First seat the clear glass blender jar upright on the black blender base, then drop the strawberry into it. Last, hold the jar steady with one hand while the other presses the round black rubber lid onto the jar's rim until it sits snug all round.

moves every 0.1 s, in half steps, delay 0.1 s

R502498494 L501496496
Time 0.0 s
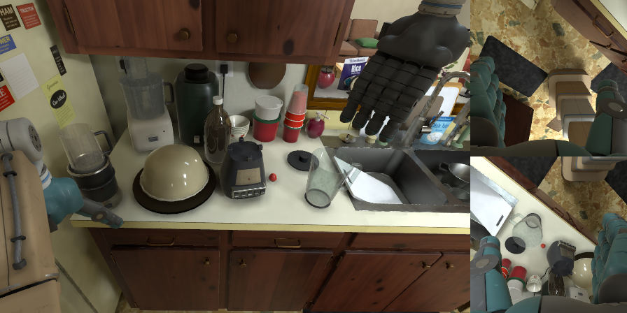C540 R587564368499600500421499438157t500404681i543593684m514593684r486593684l457593684e652484314 L417632325500600500578500562156t500597680i543407683m514407683r486407683l457407683e456594257

R502490494 L501492496
R502476494e481470499 L500478496e500472506
R503460493e483454500 L500462496e500454506
R505450493e481444499 L500448496e499446508
R505448493e478444496 L502448494e499446508
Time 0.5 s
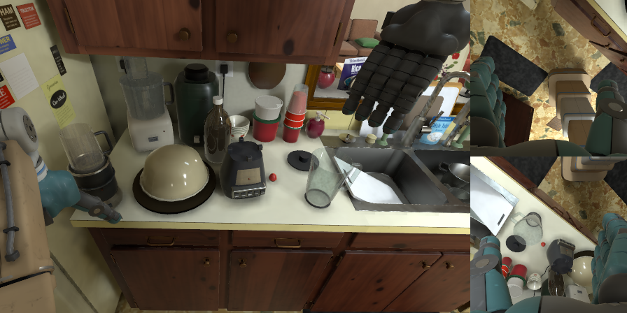C540 R587558368499600500421499438157t500404681i543593684m514593684r486593684l457593684e651480314 L417627325500600500579500562156t500597680i543407683m514407683r486407683l457407683e456590257

R502452494e477444498 L500452496e499448508
R502462494e478448500 L500462496e500452506
R502476494e481456504 L500476496e502460505
hold
L501498496
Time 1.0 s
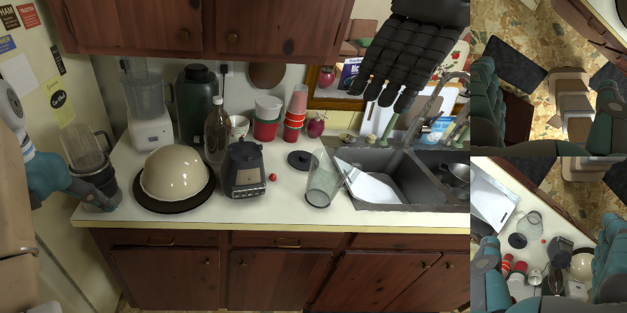C540 R587549368499600500421499438157t500404681i543593684m514593684r486593684l457593684e651469314 L417617325500600500579500562156t500597680i543407683m514407683r486407683l457407683e456579257

hold
hold
hold
R498502499499502504500
R492512505496504509500
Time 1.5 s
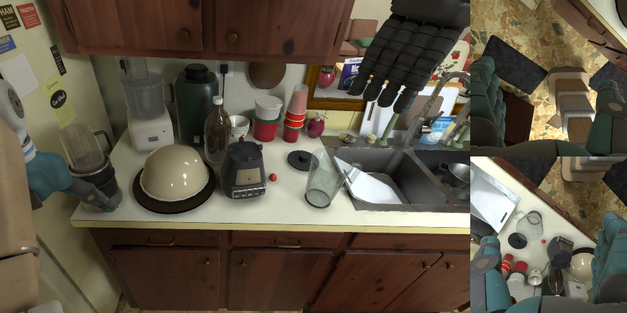C540 R587549368499600500421499438157t500404681i543593684m514593684r486593684l457593684e651469314 L417617325500600500579500562156t500597680i543407683m514407683r486407683l457407683e456579257

R482526514496506518500
R475536521493510523500
R471546525489512528500
R470548527490514533500
R472548528492514533500
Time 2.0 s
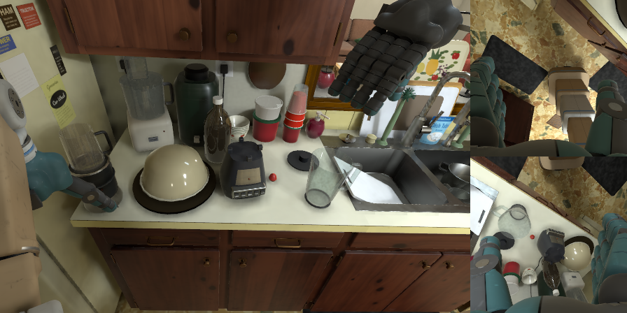C540 R580560375479597493418478446157t500404681i543593684m514593684r486593684l457593684e653474321 L417617325500600500579500562156t500597680i543407683m514407683r486407683l457407683e456579257

R477548528492514533500
R480548525494516534500
R484546524496516533500
R491544524498516533500
R493544523498518533500
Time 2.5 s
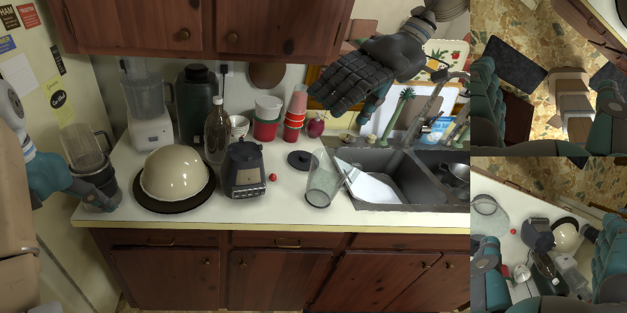C540 R573574385449586492423450461157t500404681i543593684m514593684r486593684l457593684e659488330 L417617325500600500579500562156t500597680i543407683m514407683r486407683l457407683e456579257

R499540521501520532500
R503536520503520531500e536562507
R504532517504520529500e533554502
R505526515506522528500e520540499
R504520512506524528500e509516499
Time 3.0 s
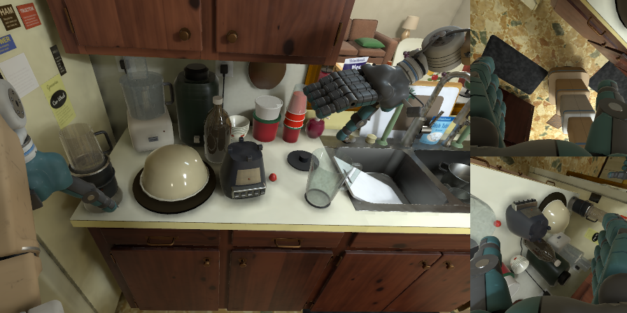C540 R571586394425567504435429474157t500404681i543593684m514593684r486593684l457593684e669505333 L417617325500600500579500562156t500597680i543407683m514407683r486407683l457407683e456579257

R508516514508524524500e514522497
R510510514507526520500e520534493
R511506515507530520500e530550488
R511502517506532517500e534556485
R511500517503532514500e529558485
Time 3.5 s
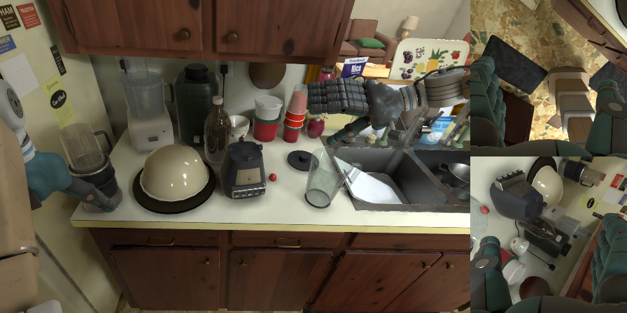C540 R572593402417549528446417484157t500404681i543593684m514593684r486593684l457593684e675515331 L417617325500600500579500562156t500597680i543407683m514407683r486407683l457407683e456579257

R509498516500534511500e522550487
R508496514496534509500
R507494509493530506500
R507496505491526501500e505526498
R507498503487524500500e503528499
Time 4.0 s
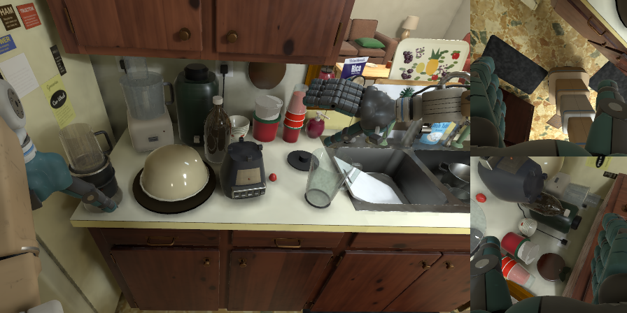C540 R573595409426544551450413503157t500404681i543593684m514593684r486593684l457593684e681529327 L417617325500600500579500562156t500597680i543407683m514407683r486407683l457407683e456579257

R511504500482524497500e501532503
R511504498479524494500
R510506495475520493500
R509508493471516491500
R510508495469514492500
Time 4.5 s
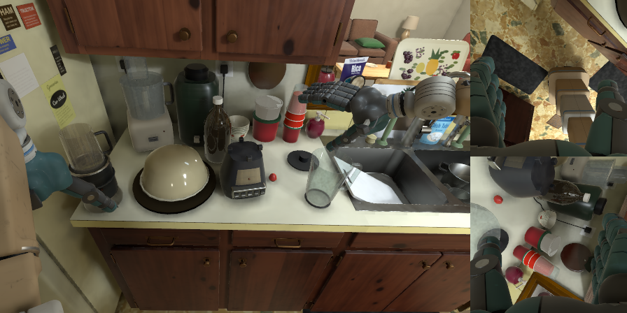C540 R575599412440558555450419531157t500404681i543593684m514593684r486593684l457593684e680536329 L417617325500600500579500562156t500597680i543407683m514407683r486407683l457407683e456579257

R512508496469512492500
R514506497468510494500
R515504499466508494500
R517504500465506495500
R518506498467506498500
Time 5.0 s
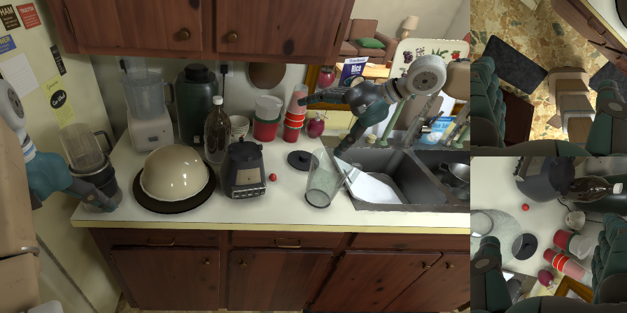C540 R578603412449577538449438560157t500404681i543593684m514593684r486593684l457593684e676544333 L417617325500600500579500562156t500597680i543407683m514407683r486407683l457407683e456579257

R520506499467506498500
R522506498465504497500
R523508496464502499500
R523510496465502502500
R522514493465502502500
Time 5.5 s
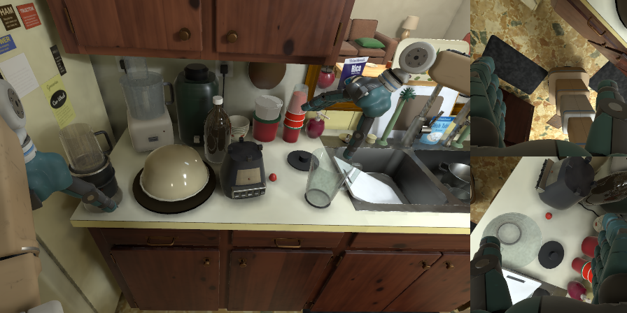C540 R583606411450586511451462579157t500404681i543593684m514593684r486593684l457593684e669555338 L417617325500600500579500562156t500597680i543407683m514407683r486407683l457407683e456579257

R521516489464502504500
R521518484464502504500
R520518482466500504500
R516518480468498505500
R512516481473500505500
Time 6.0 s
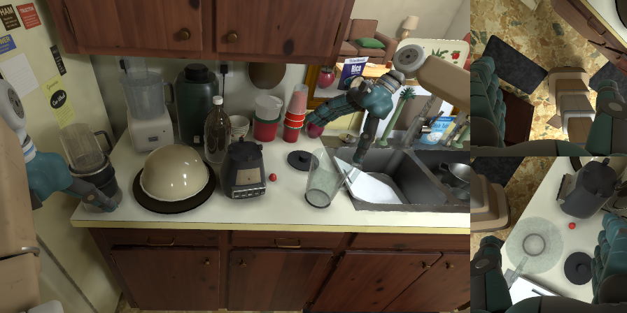C540 R588612408446582481453489588157t500404681i543593684m514593684r486593684l457593684e659564344 L417617325500600500579500562156t500597680i543407683m514407683r486407683l457407683e456579256

R508510486482500502500
R504504489489500500500
R504498491
hold
hold
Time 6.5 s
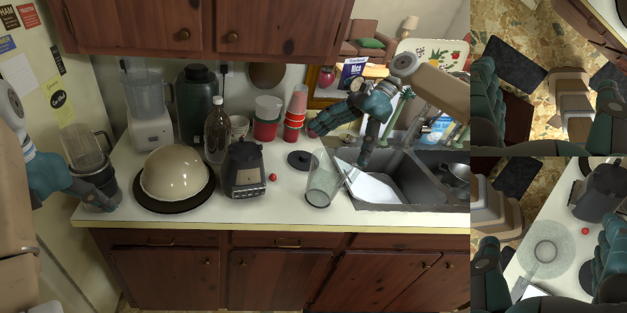C540 R589614405444578470453500588157t500404681i543593684m514593684r486593684l457593684e654568346 L417617325500600500579500562156t500597680i543407683m514407683r486407683l457407683e456579256

R501496496500500500500
hold
hold
R500496496
hold
R500494494
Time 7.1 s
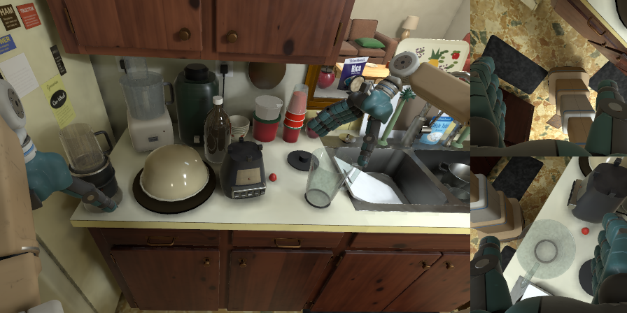C540 R590614405444577470453500588157t500404681i543593684m514593684r486593684l457593684e654568346 L417617325500600500579500562156t500597680i543407683m514407683r486407683l457407683e456579256

R501492492
R501492492
hold
hold
R500498496
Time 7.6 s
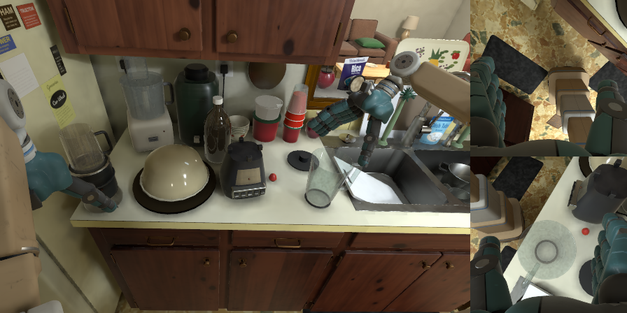C540 R590614405444578470453500588157t500404681i543593684m514593684r486593684l457593684e654567346 L417617325500600500579500562156t500597680i543407683m514407683r486407683l457407683e456579256

R497506492t500504500i500497500m500497500r500497500l500497500
R493514491t500506503i500497501m500497501r500497501l500497501
R490528488t500501500i500498500m500498500r500498500l500498500
R488538487498500499500t500502501i500499500m500499500r500499500l500499500
R491542490t500512504i500495502m500495502r500495502l500495502
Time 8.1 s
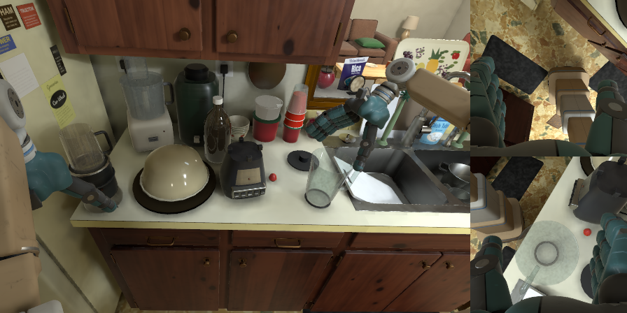C540 R588619403444577470453500588157t500407682i543590684m514590684r486590684l457590684e654570345 L417617325500600500579500562156t500597680i543407683m514407683r486407683l457407683e456579256

R494542493t500501499i500498500m500498500r500498500l500498500
R498540495t500506502i500497501m500497501r500497501l500497501
R500538496t500495497i500501499m500501499r500501499l500501499
R501528496t500500499i500501500m500501500r500501500l500501500
R501516496t500509503i500497501m500497501r500497501l500497501
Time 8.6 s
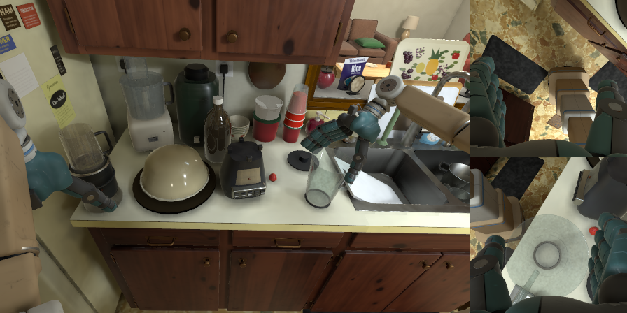C540 R587632403444577469452501588151t500411683i543588685m514588685r486588685l457588685e649577344 L417617325500600500579500562156t500597680i543407683m514407683r486407683l457407683e456579256

R500504496t500498499i500501499m500501499r500501499l500501499
R500498496t500505501i500498500m500498500r500498500l500498500
Rt500511503i500496501m500496501r500496501l500496501
hold
Rt500510502i500496501m500496501r500496501l500496501
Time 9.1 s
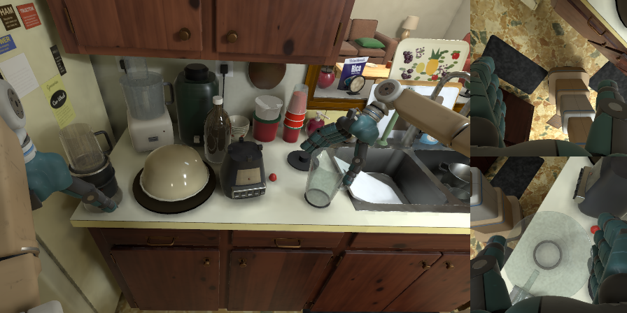C540 R587634403445577469453501588143t500417684i543585685m514585685r486585685l457585685e649578343 L417617325500600500579500562156t500597680i543407683m514407683r486407683l457407683e456579256

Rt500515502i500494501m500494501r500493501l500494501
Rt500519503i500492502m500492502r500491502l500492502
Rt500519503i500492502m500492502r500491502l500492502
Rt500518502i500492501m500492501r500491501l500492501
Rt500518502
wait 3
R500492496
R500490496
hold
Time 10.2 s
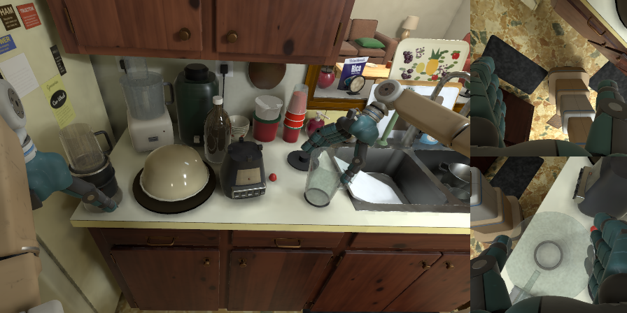C540 R587634403445577469453501588131t500424684i543580685m514580685r486580685l457580685e649578343 L417617325500600500579500562156t500597680i543407683m514407683r486407683l457407683e456579256

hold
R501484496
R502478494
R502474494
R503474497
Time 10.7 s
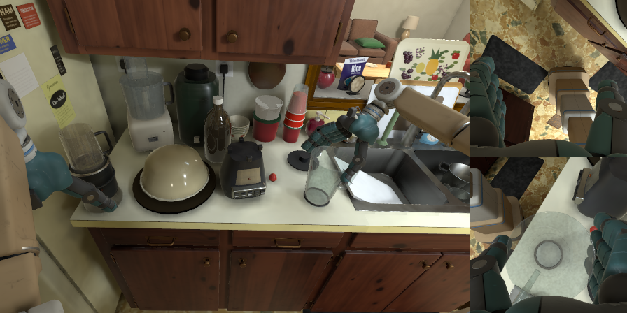C540 R586632403444577469453501588131t500424684i543580685m514580685r486580685l457580685e649578343 L417617325500600500579500562156t500597680i543407683m514407683r486407683l457407683e456579256

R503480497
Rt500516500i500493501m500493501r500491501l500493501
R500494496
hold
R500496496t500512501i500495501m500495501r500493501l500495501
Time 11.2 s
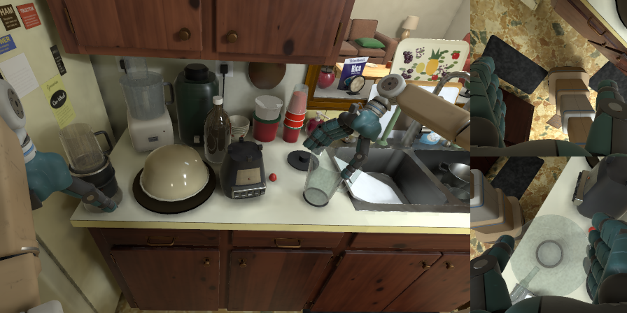C540 R587629403445577469453501588123t500429685i543577686m514577686r486577686l457577686e650576344 L417617325500600500579500562156t500597680i543407683m514407683r486407683l457407683e456579256

Rt500504501i500499500m500499500r500498500l500499500
Rt500500501i500501500m500501500r500501500l500501500
Rt500499501i500502500m500502500r500502500l500502500
Rt500499501i500503500m500503500r500503500l500503500
Rt500499501i500503500m500503500r500503500l500503500
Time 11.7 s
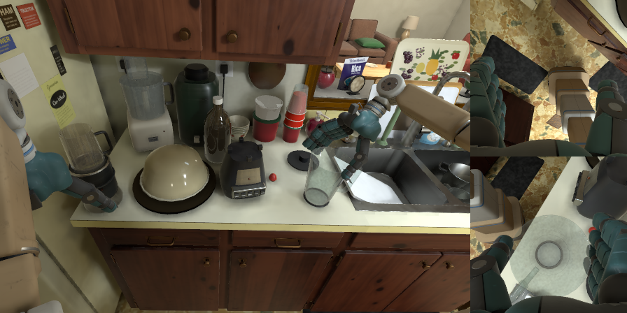C540 R587630403445577469453501588127t500426685i543579685m514579685r486579685l457579685e650576344 L417617325500600500579500562156t500597680i543407683m514407683r486407683l457407683e456579256

Rt500493500i500505500m500505500r500504500l500505500
Rt500488498i500506499m500506499r500508499l500506499
Rt500486497i500506499m500506499l500506499
Rt500488497i500505499m500505499l500505499
Rt500491497r500503499
R500498496t500494497i500502499m500502499r500502499l500502499
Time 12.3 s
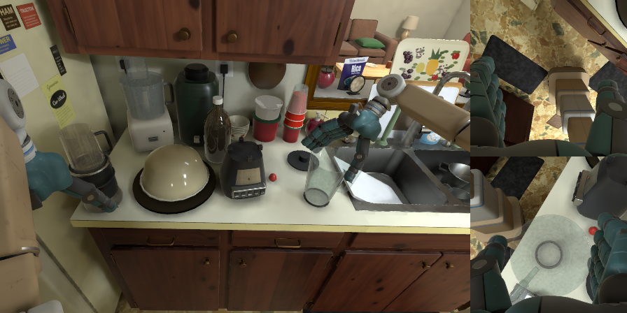C540 R587629403445577469453501588147t500414683i543587685m514587685r486587685l457587685e650576344 L417617325500600500579500562156t500597680i543407683m514407683r486407683l457407683e456579256

Rt500496498
hold
R497498497
R494506498
R493512497
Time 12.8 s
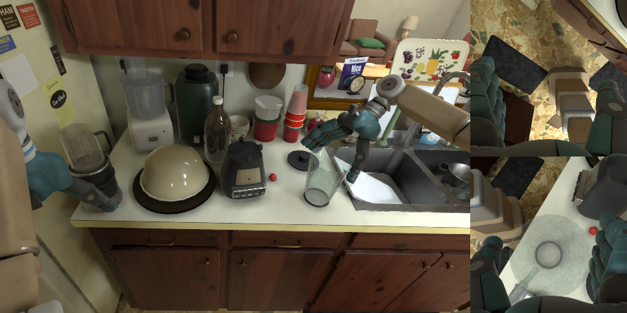C540 R586630403445577469453501588154t500409681i543589684m514589684r486589684l457589684e649577344 L417617325500600500579500562156t500597680i543407683m514407683r486407683l457407683e456579256

R490514498
R490512498
R495506496
hold
hold
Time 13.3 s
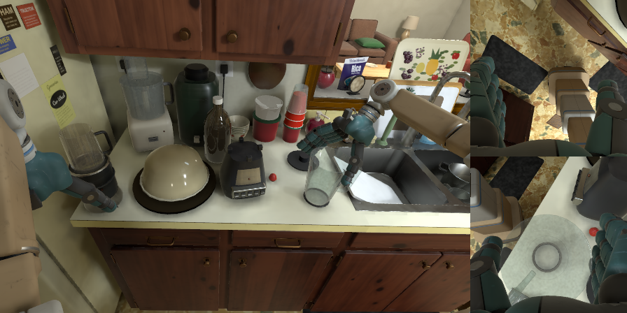C540 R584634404445577469452501588154t500409681i543589684m514589684r486589684l457589684e646579344 L417617325500600500579500562156t500597680i543407683m514407683r486407683l457407683e456579256

hold
Rt500504500i500495500m500495500r500495500l500495500
hold
hold
Rt500504500i500496500m500496500r500496500l500496500
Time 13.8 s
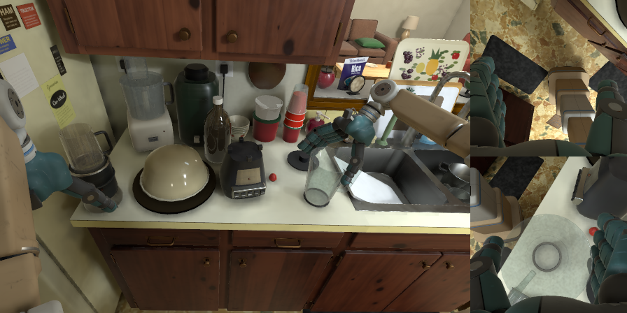C540 R584634404445577469453501588146t500412681i543584684m514584684r486584684l457584684e646579344 L417617325500600500579500562156t500597680i543407683m514407683r486407683l457407683e456579256

R500496496i500496500m500496500r500496500l500496500
Ri500496500m500496500r500496500l500496500
Rt500498500i500496500m500496500r500496500l500496500
Ri500496500m500496500r500496500l500496500
Ri500496500m500496500r500496500l500496500
Ri500496500m500496500r500496500l500496500
Rt500499500i500496500m500496500r500496500l500496500
Ri500496500m500496500r500496500l500496500
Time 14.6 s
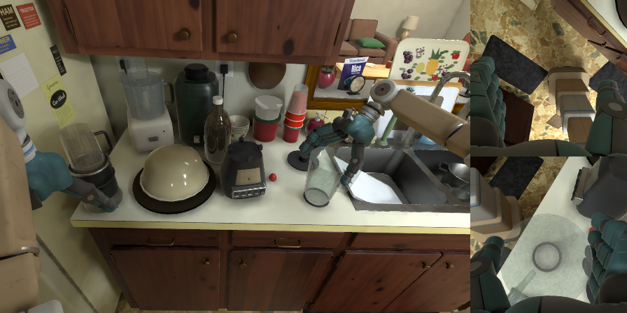C540 R584634404445577469453501588138t500411681i543575684m514575684r486575684l457575684e646579344 L417617325500600500579500562156t500597680i543407683m514407683r486407683l457407683e456579256

Ri500496500m500496500r500496500l500496500
Ri500496500m500496500r500496500l500496500
Ri500496500m500496500r500496500l500496500
Ri500496500m500496500r500496500l500496500
Ri500496500m500496500r500501500l500496500
Ri500496500m500496500l500496500
Ri500496500m500496500l500496500
hold
Ri500496500m500496500l500496500
Ri500495500m500495500l500495500
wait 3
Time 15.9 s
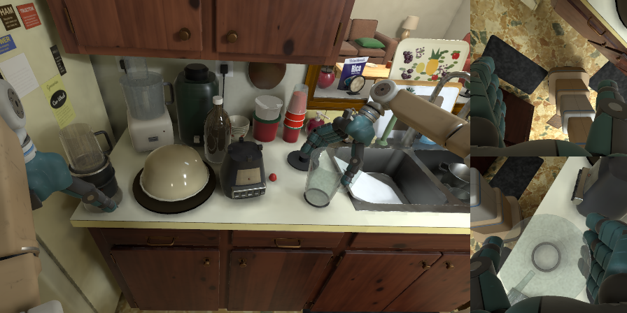C540 R584634404445577469452501588131t500410681i543567684m514567684r486567684l457567684e646579344 L417617325500600500579500562156t500597680i543407683m514407683r486407683l457407683e456579256

hold
Rt500510503r500496500
Rt500521505i500492500m500492500r500492500l500492500
Rt500531506i500488500m500488500r500488500l500488500
Rm500488501r500488501
Rt500528505i500487501m500486501r500486501l500487501
hold
Rr500487501
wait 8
R501496498
hold
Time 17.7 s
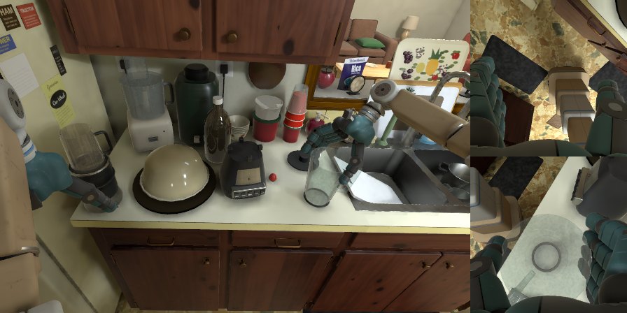C540 R584634404445577470453501588125t500417682i543567684m514567684r486567684l457567684e647579344 L417617325500600500579500562156t500597680i543407683m514407683r486407683l457407683e456579256

R500496496t500524504m500484500
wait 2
R501488496
R500480496
R500472496
R500470496502500501500
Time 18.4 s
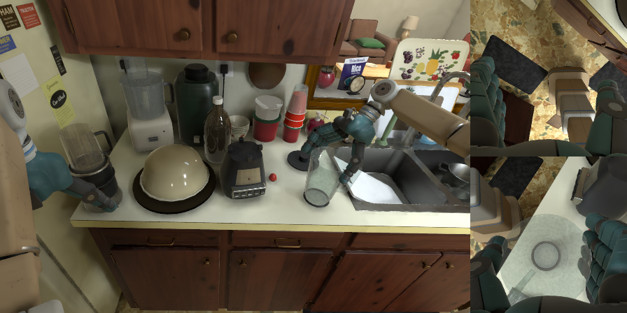C540 R584634404444577469453501588124t500417681i543567684m514567684r486567684l457567684e647579344 L417617325500600500579500562156t500597680i543407683m514407683r486407683l457407683e456579256

R501474496
hold
hold
R501494496
R501492496501500498500
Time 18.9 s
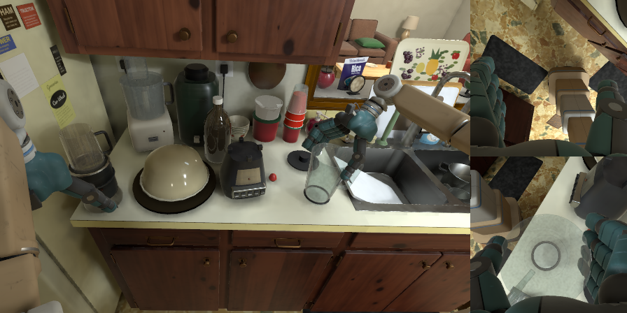C540 R584630404444577470453500588124t500417681i543567684m514567684r486567684l457567684e648577344 L417617325500600500579500562156t500597680i543407683m514407683r486407683l457407683e456579256

hold
R500488496
R500484496501502498500
R495472496501506498500
R490460498501512498500
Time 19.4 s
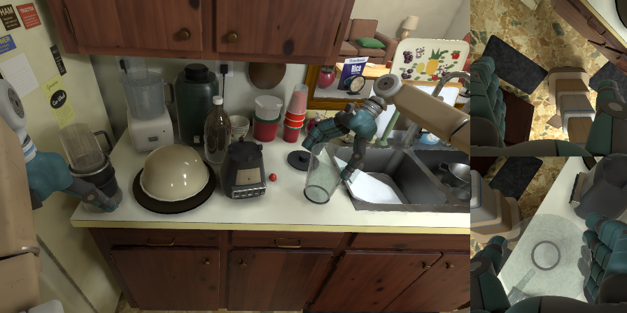C540 R584629404444577470453500588124t500417681i543567684m514567684r486567684l457567684e648577344 L417617325500600500579500562156t500597680i543407683m514407683r486407683l457407683e456579256

R482448502501520498500
R473440503500528500500
R467434503502532501500
R464434504502534501500
R464432506500536500500
